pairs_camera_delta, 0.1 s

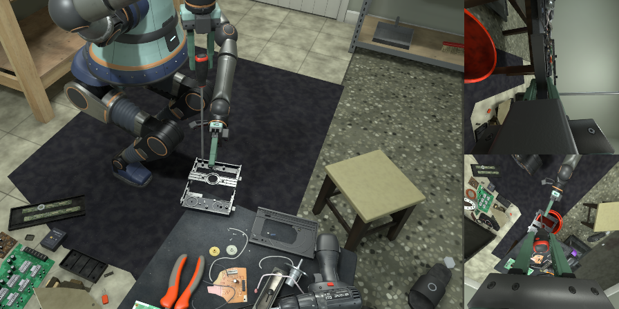R -73 -215 878, -5 68 73, 97 -13 19, 30. L -61 33 1141, -8 82 -56, 1 -57 -82, 20. Camera 865, 4 -69 -73

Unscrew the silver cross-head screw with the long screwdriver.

R: position x=+1 y=+1 z=+1 rotation rx=+1.6 ry=-18.0 rz=-18.9 grip=-9 | L: position x=+0 y=-1 z=-1 rotation rx=-0.3 ry=-0.1 rz=+0.2 grip=-20
